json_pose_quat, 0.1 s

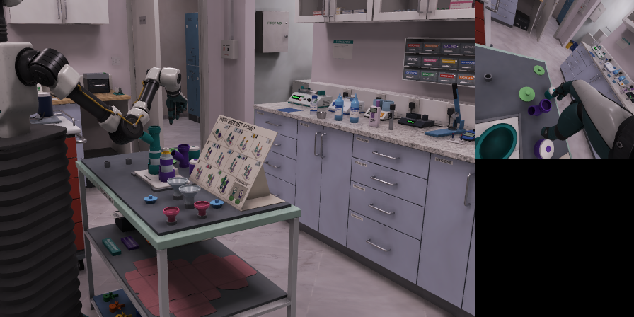R 563 -347 248, 4 6 -100, 97 23 5, 69, tips 15 5 125, 23 89 125, 7 89 125, -10 40 66, -21 39 59. Base. Camera -1268 -1285 613, 91 32 -26, 33 -94 0
{"arm": {"position": [0.563, -0.347, 0.248], "rotation": [0.002, -0.617, -0.786, -0.036], "gripper": 0.069, "thumb": [0.015, 0.005, 0.125], "index": [0.023, 0.089, 0.125], "middle": [0.007, 0.089, 0.125], "ring": [-0.010, 0.040, 0.066], "little": [-0.021, 0.039, 0.059]}, "base": [0.000, 0.000, 0.000]}

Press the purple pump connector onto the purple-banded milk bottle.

{"arm": {"position": [0.604, -0.358, 0.215], "rotation": [-0.001, -0.631, -0.775, -0.034], "gripper": 0.068, "index": [0.024, 0.089, 0.126], "middle": [0.007, 0.088, 0.126]}}
